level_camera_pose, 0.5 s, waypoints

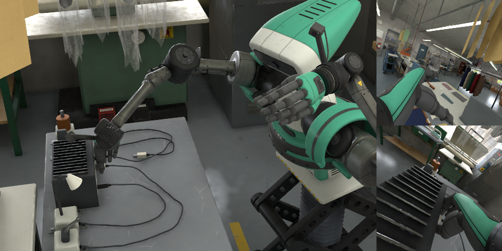R -293 1017 1479, -12 99 7, -17 -9 98, 29, tips 15 25 124, 21 68 125, 4 68 125, -13 69 121, -27 71 109. L 128 574 1035, -93 34 -15, 0 41 91, 96, tips 15 12 123, 21 -106 124, 4 -106 125, -13 -107 122, -28 -104 102. Base. Camera 1076, -2 51 86, 100 3 0
R427754620488599507483491598029t500500500i500500500m500500500r500500500l500500500 L532644509407534485500541591096t500500500i500500500m500500500r500500500l500500500 B500500500

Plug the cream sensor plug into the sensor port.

R431748622487599506483492598030t500499500m500501500r500501500 L532643509
